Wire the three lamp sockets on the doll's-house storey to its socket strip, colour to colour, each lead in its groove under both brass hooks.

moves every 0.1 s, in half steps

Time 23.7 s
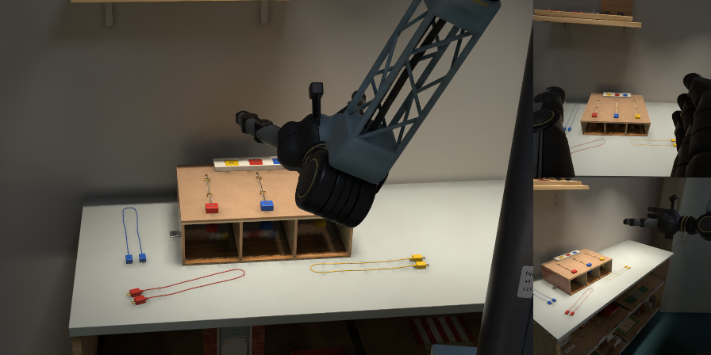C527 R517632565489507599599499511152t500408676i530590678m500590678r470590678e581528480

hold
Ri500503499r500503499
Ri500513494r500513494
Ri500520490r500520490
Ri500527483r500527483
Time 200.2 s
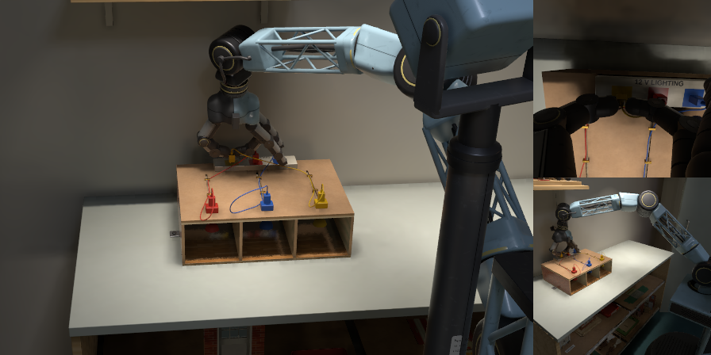C527 R485709691498597523599499513007t500483657i530612667m500514659r470612667e575626603

R500522502498500496500m500494499
R502524502i500501499r500501499
R500524502
R502524500500500498500
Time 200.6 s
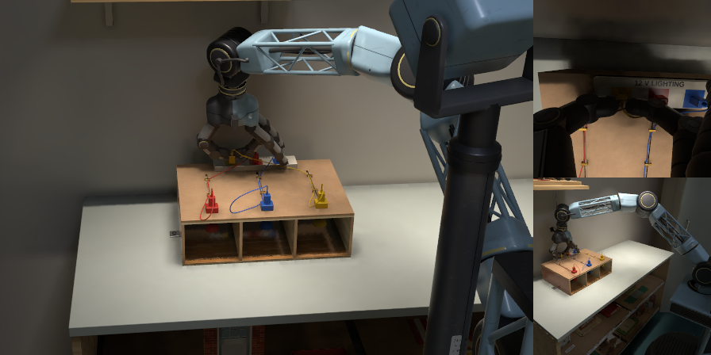C527 R485710691500597523599497513007t500483657i530613666m500514658r470613666e574627603

R502526500
hold
hold
hold
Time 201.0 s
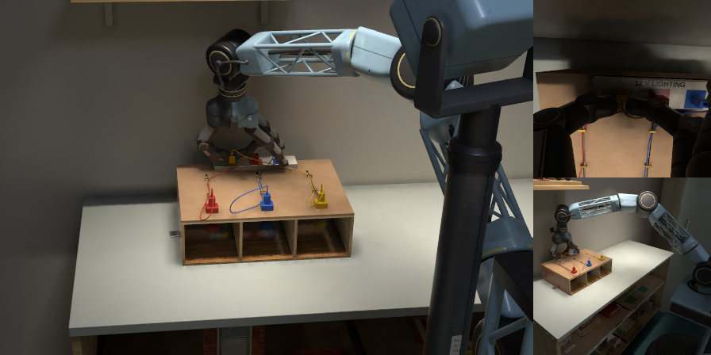C527 R485711691500597523599496513008t500483657i530614666m500514658r470613665e573627603

Rt500505499i500498501m500493499r500499501
Rr500498502
R500508500t500502500i500502499m500495500r500501499
R500498500t500498501i500509494m500501501r500508494
R500494500t500496501i500511492m500505501r500512491
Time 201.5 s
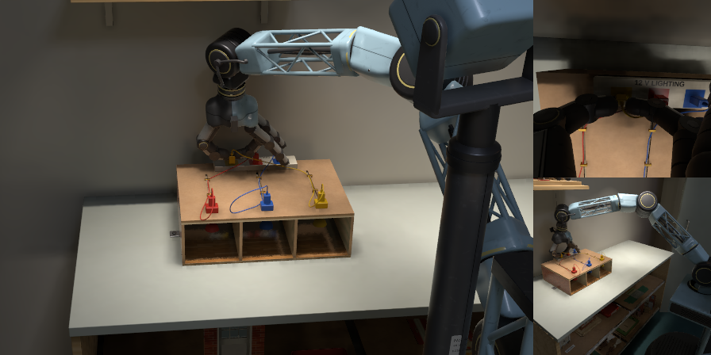C527 R485710691501597523599496513009t500482657i530619662m500515659r470617663e573627603

R500490498t500498501i500508493m500503501r500509493
R502472498m500503501r500505496
R503454494i500503497
R503446488i500505496
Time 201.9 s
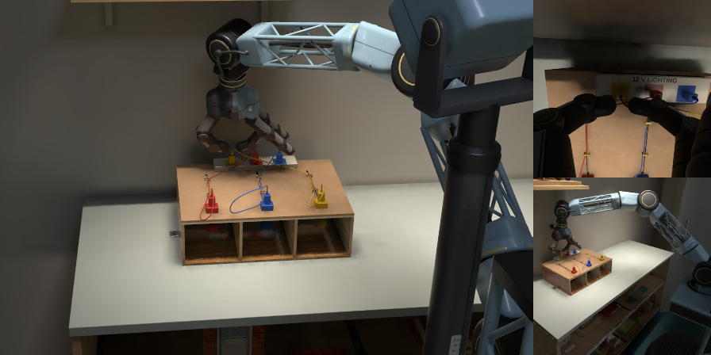C527 R485704690501597523599496513014t500480658i530621660m500518660r470625657e574625602

R504450476t500499500m500501500
R512468455508500501500t500495500i500503497m500504500e522442456
R525486430516500499500t500492500m500508500e540418433
R533494409522500500500t500489500m500510500e563416430
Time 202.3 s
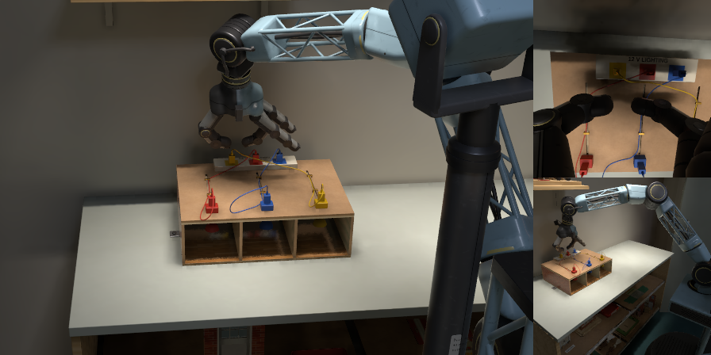C527 R488698679500595530599495513025t500475658i530625657m500523660r470625657e578614593

R537494403522500500500t500500499m500499500e574430437
R537488401518498502500t500499500m500499500e565432428
R536478397516498501500t500497500m500502500e547428410
R534470397512500503500t500492500m500508500
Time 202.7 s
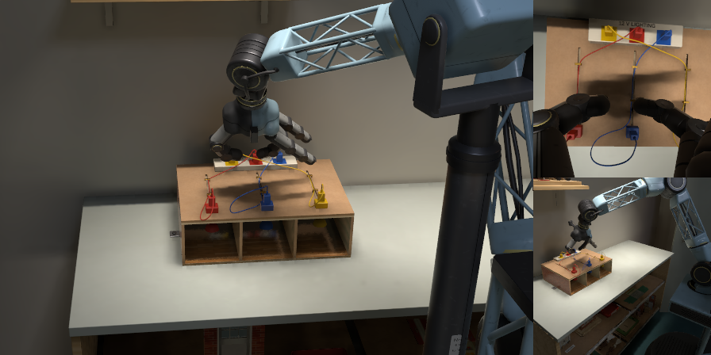C527 R496695659499590544599495513031t500472658i530625656m500526660r470625657e591599577

R533466401508500503500t500490501m500511501
R532466413506500501500t500489507m500512507
R527470422506500501500t500488512m500512512
R517482451t500489514m500511514
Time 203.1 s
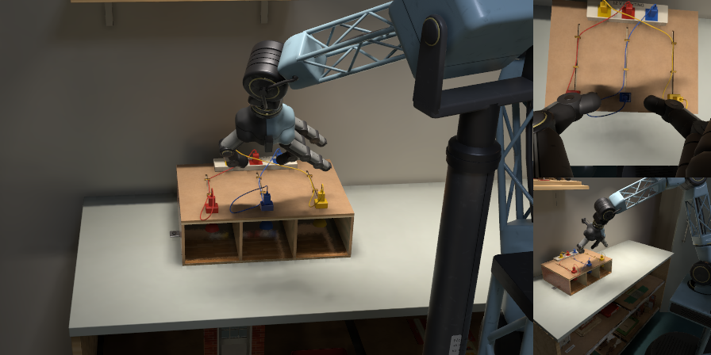C527 R502689642497587549599496513060t500458666i530625656m500541670r470625657e597587556

R506492480t500493510
hold
hold
hold
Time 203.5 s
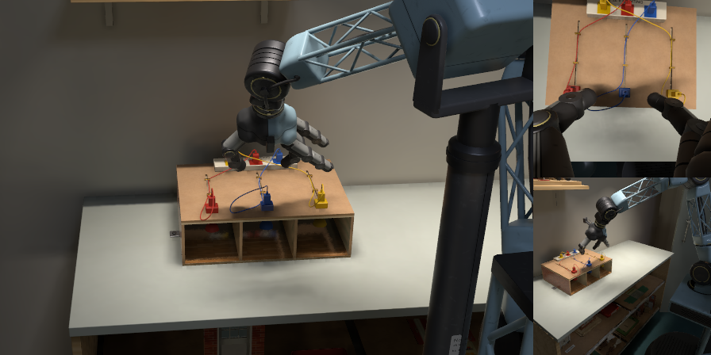C527 R502688641497587548599496513070t500452675i530625656m500546676r470625657e597586553

hold
Rt500500499
Rt500499500
Rt500499500
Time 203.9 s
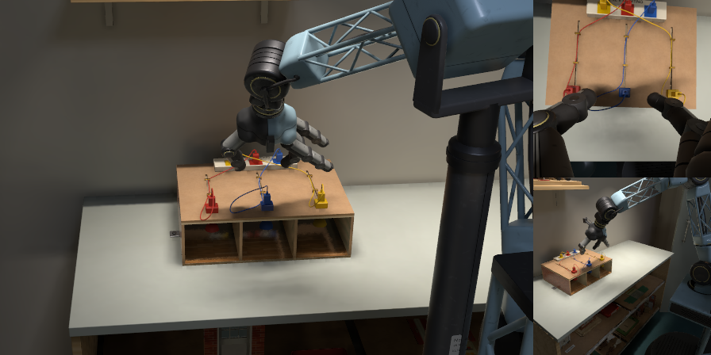C527 R502688641497588548599496513070t500452674i530625656m500546676r470625657e597586553

hold
hold
hold
hold
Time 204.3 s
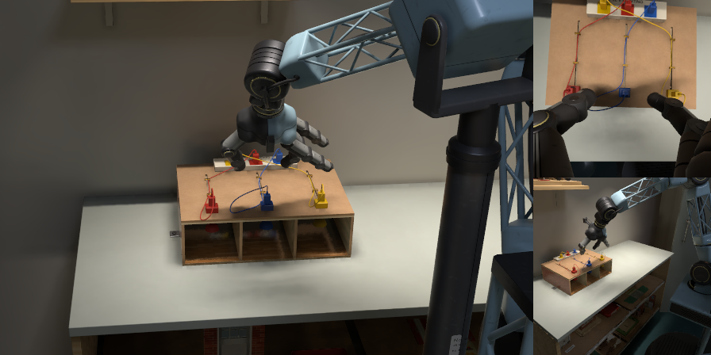C527 R502688641497588548599496513070t500452674i530625656m500546676r470625657e597586553

hold
hold
hold
hold
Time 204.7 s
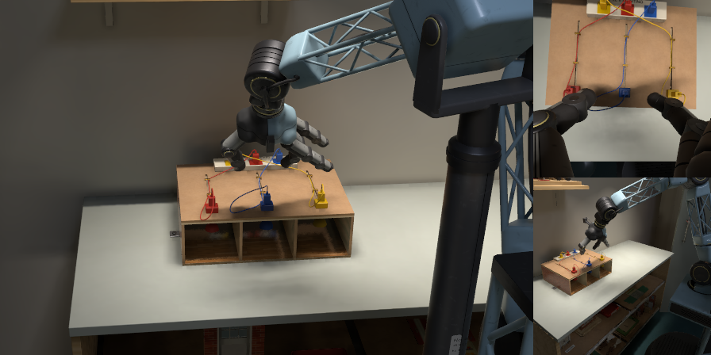C527 R502688641497588548599496513070t500452674i530625656m500546676r470625657e597586553

done
